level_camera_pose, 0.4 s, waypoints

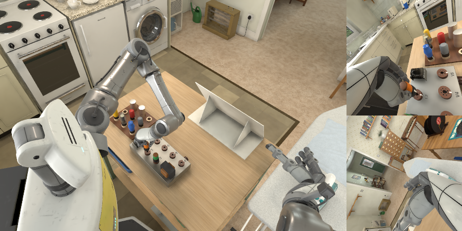R 305 512 317, -16 10 98, 89 44 10, 104, tips 9 -10 133, 25 112 135, 7 113 135, -11 113 131. L -124 980 639, 0 100 1, 98 1 -19, 19, tips 16 -32 134, 25 -67 135, 6 -67 135, -11 -47 60. Camera 1116, 1 76 64, 100 -1 0
R576628329484510598589544510104t500500500i500500500m500500500r500500500 L469745410500600501598501481019t500500500i500500500m500500500r500500500

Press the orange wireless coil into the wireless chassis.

L469747410500600501598500481004t499476492i499512496m500512495
